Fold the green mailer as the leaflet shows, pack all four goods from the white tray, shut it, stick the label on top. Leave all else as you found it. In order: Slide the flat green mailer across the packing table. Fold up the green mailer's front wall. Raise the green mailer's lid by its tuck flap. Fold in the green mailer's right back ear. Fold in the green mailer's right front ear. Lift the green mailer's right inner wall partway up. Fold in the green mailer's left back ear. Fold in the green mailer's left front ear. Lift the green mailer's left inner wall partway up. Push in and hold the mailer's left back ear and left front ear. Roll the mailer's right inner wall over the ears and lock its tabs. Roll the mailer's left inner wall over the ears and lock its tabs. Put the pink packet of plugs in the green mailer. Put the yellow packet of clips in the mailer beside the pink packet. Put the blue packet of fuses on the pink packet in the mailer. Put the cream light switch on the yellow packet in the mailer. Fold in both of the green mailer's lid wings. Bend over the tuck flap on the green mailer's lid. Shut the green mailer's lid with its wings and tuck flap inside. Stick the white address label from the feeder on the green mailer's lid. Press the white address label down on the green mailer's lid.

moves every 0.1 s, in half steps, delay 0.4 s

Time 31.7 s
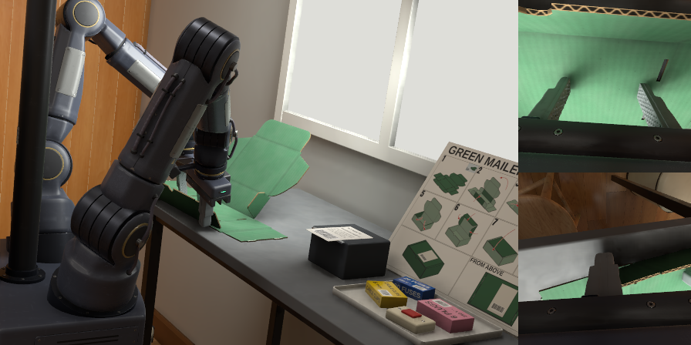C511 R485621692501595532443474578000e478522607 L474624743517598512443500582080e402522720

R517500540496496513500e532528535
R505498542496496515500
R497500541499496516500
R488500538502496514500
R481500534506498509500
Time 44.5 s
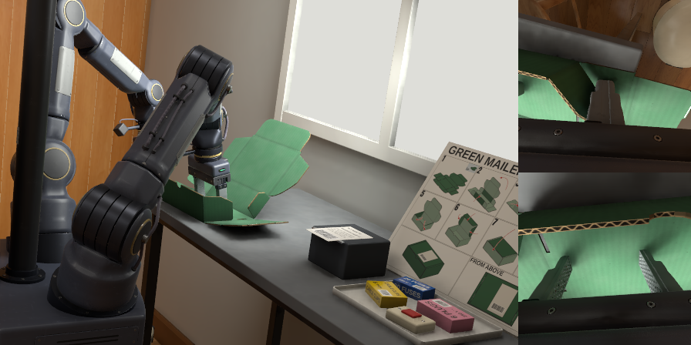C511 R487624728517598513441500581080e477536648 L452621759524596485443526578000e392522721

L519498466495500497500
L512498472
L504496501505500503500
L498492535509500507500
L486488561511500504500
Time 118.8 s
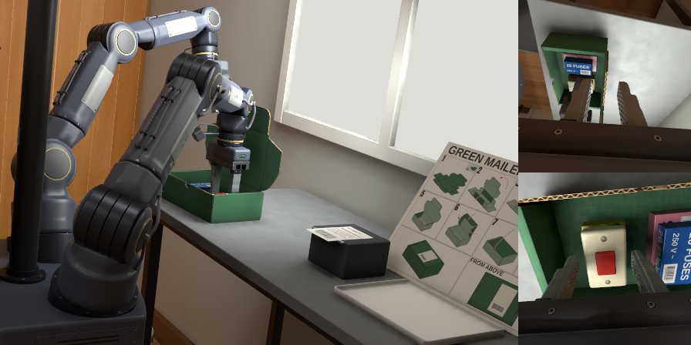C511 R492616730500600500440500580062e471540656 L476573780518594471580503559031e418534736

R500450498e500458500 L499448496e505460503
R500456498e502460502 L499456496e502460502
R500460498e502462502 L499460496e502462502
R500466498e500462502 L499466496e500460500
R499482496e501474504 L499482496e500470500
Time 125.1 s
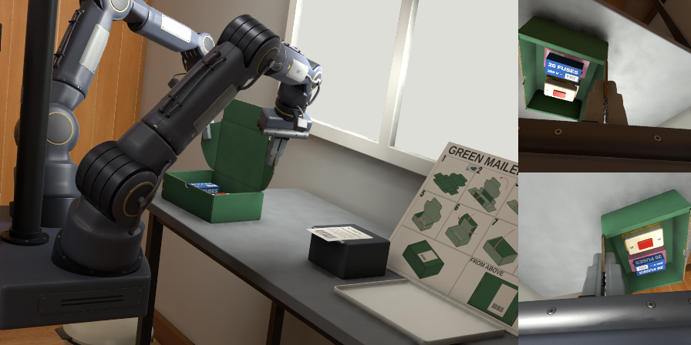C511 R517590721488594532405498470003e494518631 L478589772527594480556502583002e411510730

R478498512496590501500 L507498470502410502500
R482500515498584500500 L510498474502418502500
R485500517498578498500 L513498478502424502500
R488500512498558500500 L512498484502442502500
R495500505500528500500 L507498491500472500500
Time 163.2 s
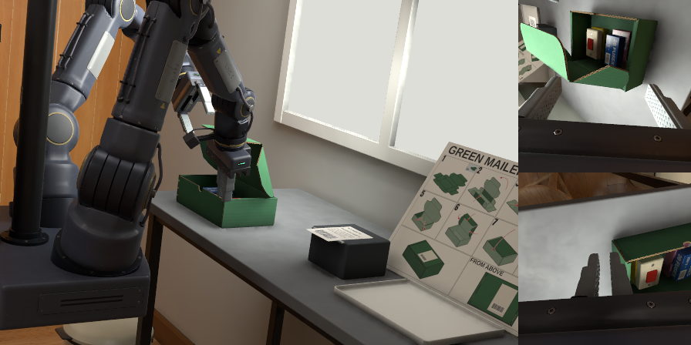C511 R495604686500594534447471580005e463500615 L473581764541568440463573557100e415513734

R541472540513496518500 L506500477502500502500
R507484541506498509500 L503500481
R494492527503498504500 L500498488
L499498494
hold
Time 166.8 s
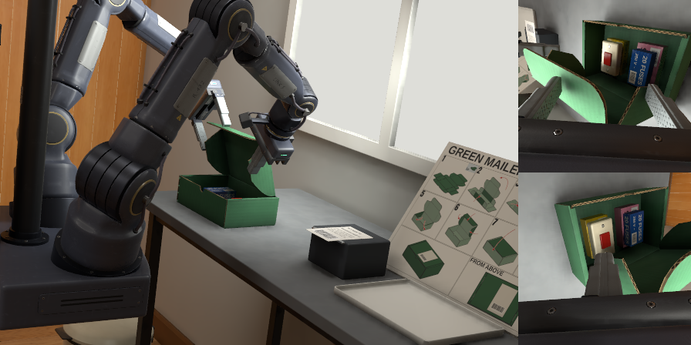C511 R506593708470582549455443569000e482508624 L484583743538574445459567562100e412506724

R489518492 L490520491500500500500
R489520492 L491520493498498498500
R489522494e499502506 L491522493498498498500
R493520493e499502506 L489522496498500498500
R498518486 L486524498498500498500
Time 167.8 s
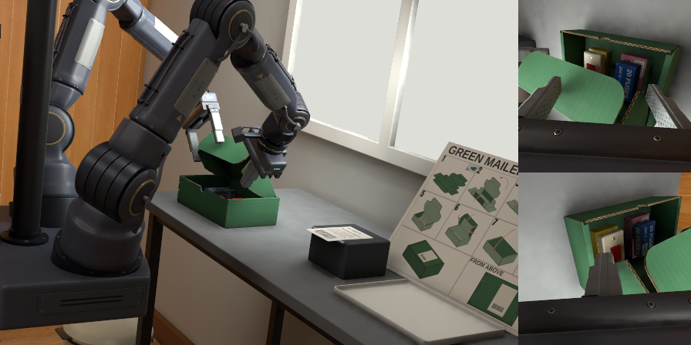C511 R504601705470582549455443569000e483508624 L480592739534580452457559568101e411505721

R544478523486496500500 L493510495
R533484525488496500500 L497506496
R517490515 L498502498
hold
R500498498
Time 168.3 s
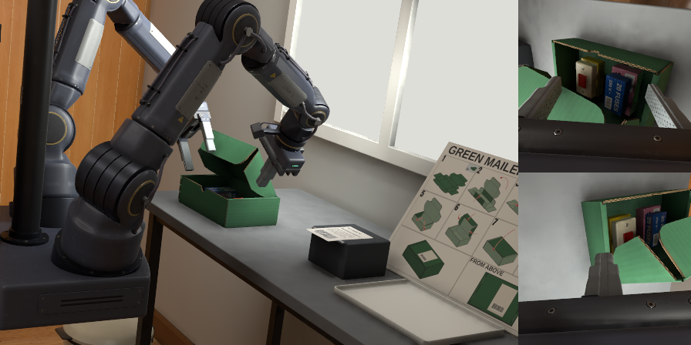C511 R513597703469585542453448571000e485511627 L476597738535579450456561566100e410505722

hold
hold
hold
R510498484 L482490501
R519498468 L464482504
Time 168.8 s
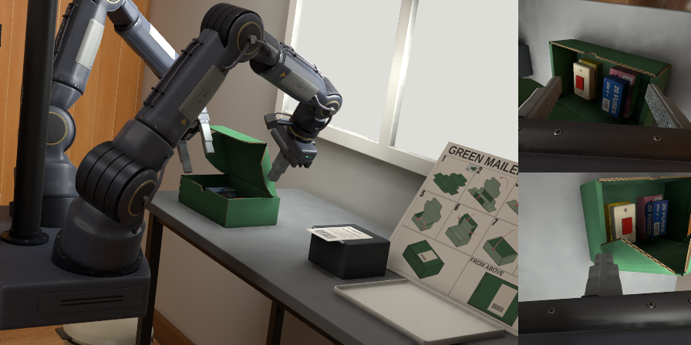C511 R518595707468587537452452573000e487514632 L475598738535580451456560566100e410505722

R511490456508502501500 L451472510
R493482457518504501500 L448464519
R479482471518506499500 L455454532
R474488490512504500500 L465448546
R482494499506502499500 L470444554
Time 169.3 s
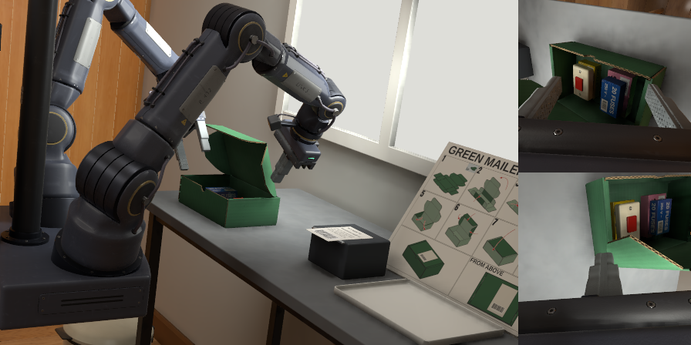C511 R520595704468587537452452573000e488514631 L472596739535580451456560566100e406504722

R494498499502500500500 L481446554498498500500
L507456554492490503500
L535474551485484505500
L558490543479480506500
L568502531479478506500
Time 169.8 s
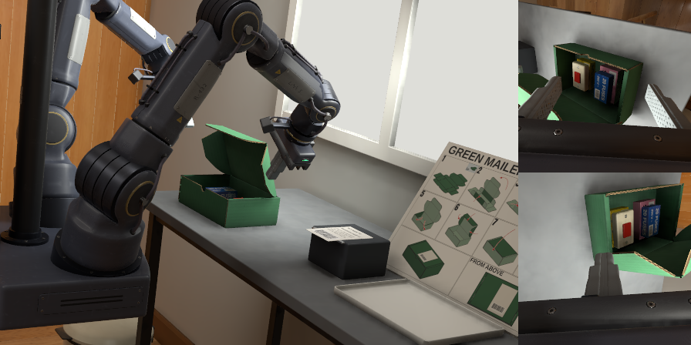C511 R516592698470582548454443568000e485508620 L461584749535580451456560566100e399503721

L564510508485482505500
L552516485490488504500
L536516472e523504494
L524514472
L511508480
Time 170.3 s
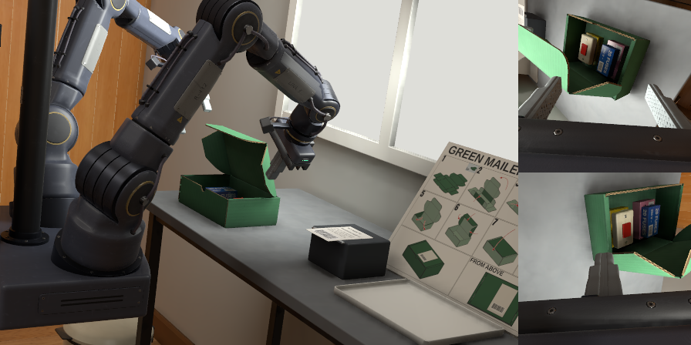C511 R516592698469582548454443568000e485508620 L471578762539574445444566550100e412509729

hold
hold
hold
R491496510 L508498489504500510500
R483494519 L515500481505500515500
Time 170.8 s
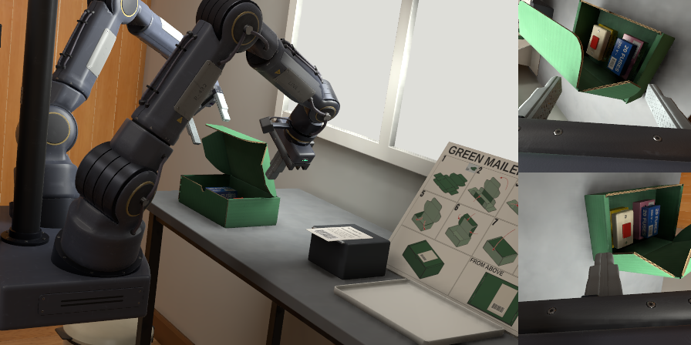C511 R516592698469582548454443568000e485508619 L480582757541572444441567544100e417510728

R483494521502500500500 L517500479504500512500
R488498516 L511500482
R490498512 L508498485498496500500
R489500510 L506498489496494499500
R488500512 L508498489496492499500
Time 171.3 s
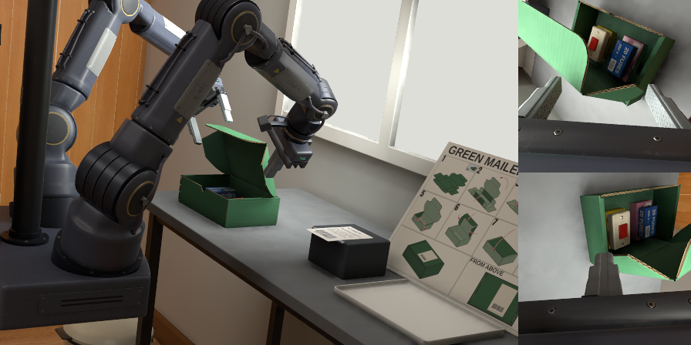C511 R515592700469582548454443568000e485508620 L482582755536576446437563545100e419510727

R488500512 L510498486496490499500
R488498514e492500515 L512496486496490499500
R488498514 L510496484496490499500
R488500514 L510498484496492499500
R488500512 L508498487496494499500
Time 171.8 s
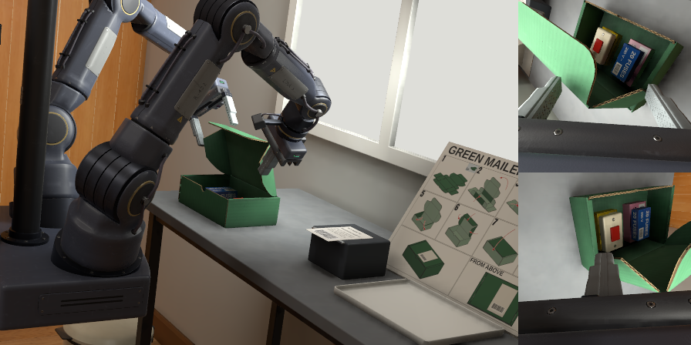C511 R512592704469582549454442568000e484509622 L485583752537575446434563542100e419509726

R489500510 L508498489498496498500
R491500510 L506498489
hold
hold
hold
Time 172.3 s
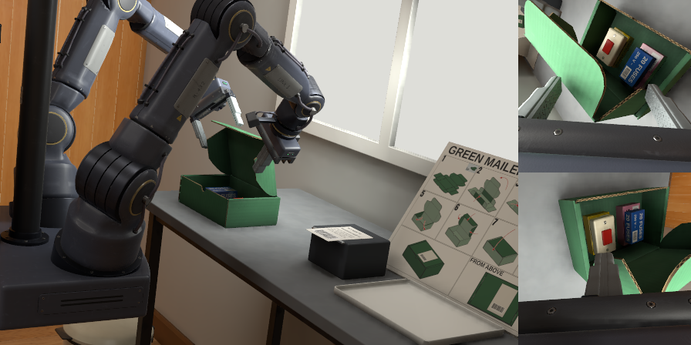C511 R509592709469582549454442568000e482509625 L488582749543573446432565533100e417508724

L501500496501498504500
R497500496 L501504496501498508500
R495502495 L499506494503502508500
R493506495 L495508493505508505500
R491508495 L492508489504512499500
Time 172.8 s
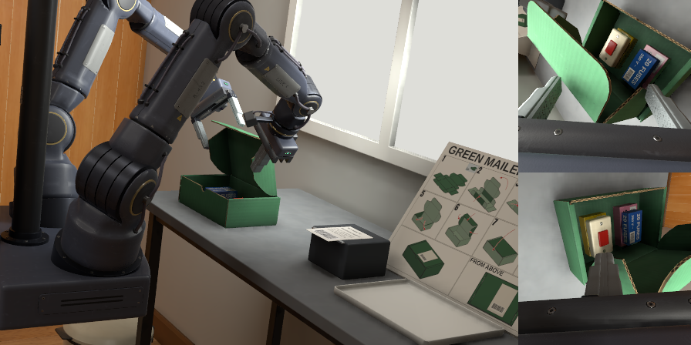C511 R508592710469582549454442568000e482509626 L488582748543573446431565533100e417508724

R491512495 L490508487503512495500
R491514493 L486512486505512491500
R490516491 L485516484504514489500
R490518491 L483518485504516487500
R491520493 L483518485504516487500
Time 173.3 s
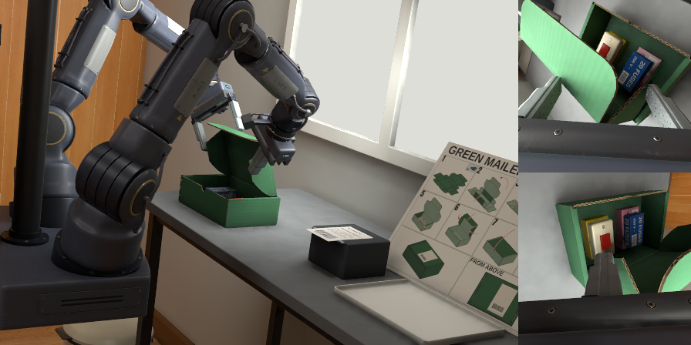C511 R507593709469582549454442568000e482508625 L487584746537576446431561539100e419508723

R491522493 L484520486506514487500
R491522493 L486520486506514489500
R493520493 L488520488505514491500
R495518493 L488520490507512491500
R502512489 L487518492511512494500
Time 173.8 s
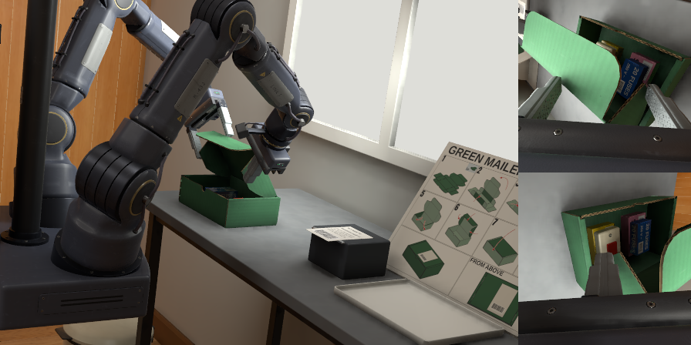C511 R504599707470582549454442568000e483509625 L483589743538574444444567549100e416507724

R511504482 L485516494516512499500
R524494476498500500500 L485514494515508504500
R536486474494498501500 L487514492511502504500
R551476488490496500500 L487514492507500505500
R558468505486496498500 L491510493507500505500
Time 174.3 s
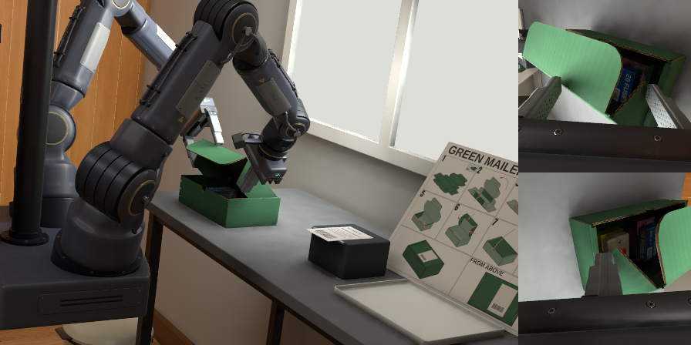C511 R504603705469582549454442568000e484509625 L480594741537575445456567561101e414507725

R554468518486496500500 L493506497
R540476524488496500500 L495504497503500504500
R525486516
R507494507498498500500
L500500498502500500500
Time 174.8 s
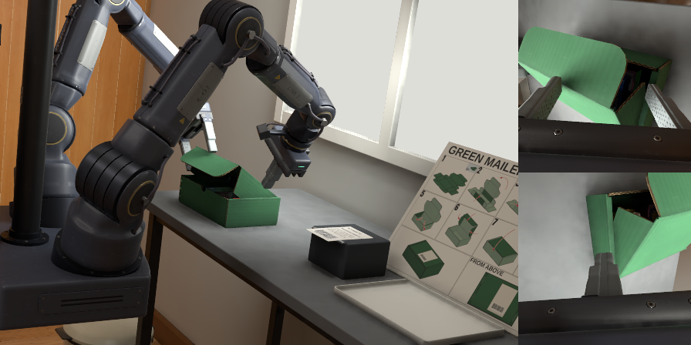C511 R516598703468586541452448571000e486511627 L477597740534580451456560567100e412506723

hold
R498498500
R495496517496500501500
R490496536492498499500
R483496558490496500500
R479496570488496500500
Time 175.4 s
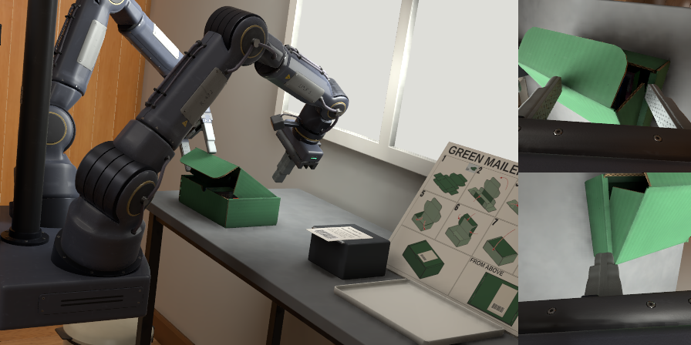C511 R521595706467587536451451572000e489515633 L477598739533581451455559567100e412506722

R470504576486498500500
R462514575488498498500
R456520568489498498500e479548570
R462524551492498499500
R468526530494498499500
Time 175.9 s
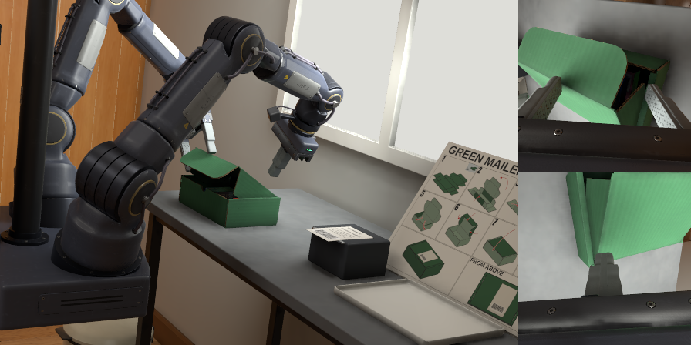C511 R518595718466590529450457575000e488521643 L477598739533581451455559567100e412506722

R477524510 L498496498
R486514500 L496480501509498503500
L494458501515498506500
L493444495521496507500
L493442493524496508460
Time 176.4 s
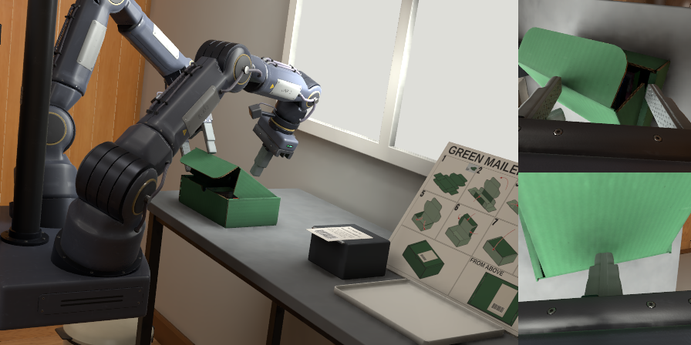C511 R508601734467592519448466578000e484532659 L477598739533581451455559567100e412506722

L492448489523496506460
L494460487521496503460
L491478481516496501460
L490494477514496500460
L488508474510498496460
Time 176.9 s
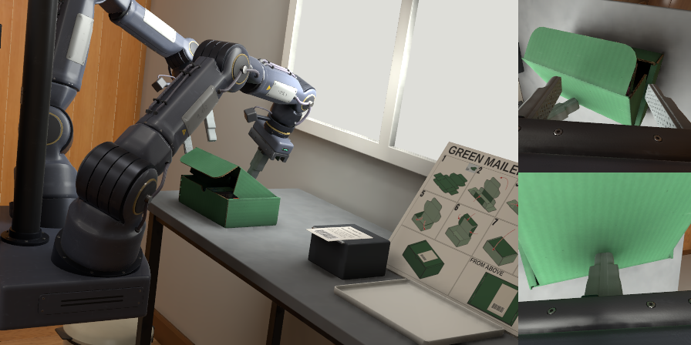C511 R506602734467593519448466578000e483532659 L475587739530588464451547573100e402502716

L485516470509498494460
L485524468506498497463
L487528468504498497500
R500500498 L493536469
L497540470
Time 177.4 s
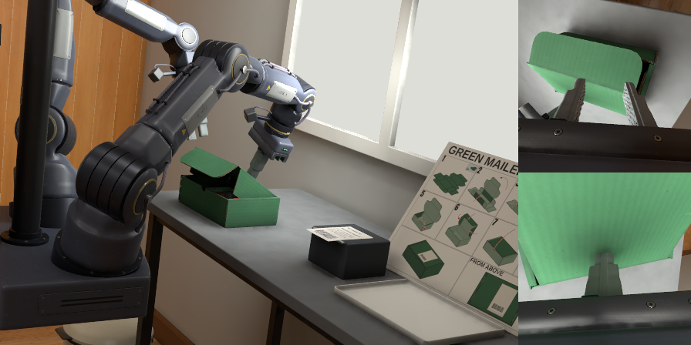C511 R506602734467593519448466578000e483532659 L473583735531593478448535578037e390501713

L501528482
hold
hold
hold
L502500500
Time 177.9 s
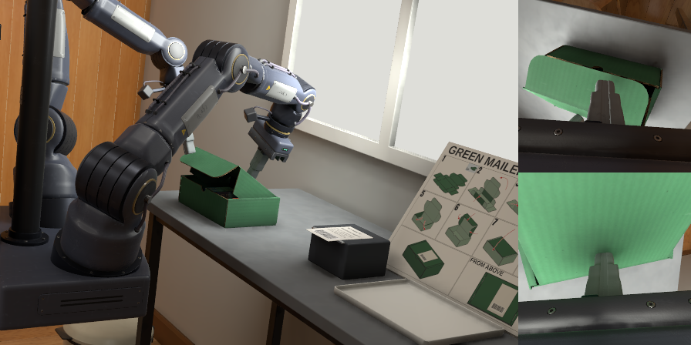C511 R506602734467593518448466578000e483532659 L470592727533593482448534578000e386501713

R500500498500502500500 L507504503
L511512506
L513520508
R499502496 L513522508e540496497
R497504496 L513522506e540498495
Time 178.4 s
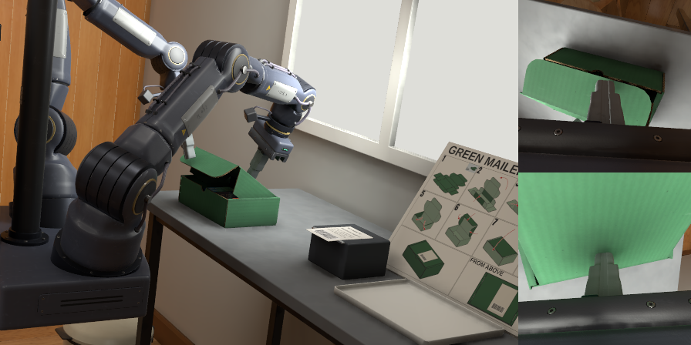C511 R506602734467593519448466578000e483532659 L471594727533593482448534578000e387501713

L513520506
R497504496 L513516508
R497504496 L513512508
R497506496 L511512506
R497506494 L507512503
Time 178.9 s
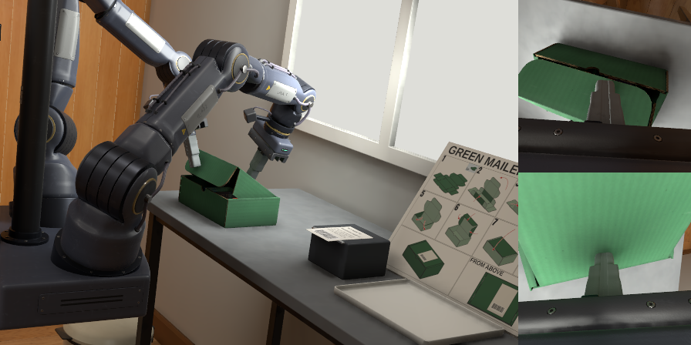C511 R506603734467592519448466578000e483532659 L474599729533593482448534578000e396500713

R495508495 L502512500
R495510495 L495514495
R495512495 L493516493
R495512495 L490512491
R497510494 L488506490
